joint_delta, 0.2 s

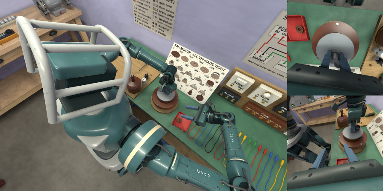R joints 73 75 -90 101 -34 69 -96, 374 -230 211, -17 85 -50, 98 20 -1, 55. L joints 91 4 -106 80 -87 74 -112, 452 -44 136, 0 0 -100, 14 99 0, 26. Torso joints 453. Base. Camera -10 -288 928, 36 37 -85, 68 -74 -3

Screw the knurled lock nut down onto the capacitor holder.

R500501500501500500500500 L495502507502493505227490 B500500500
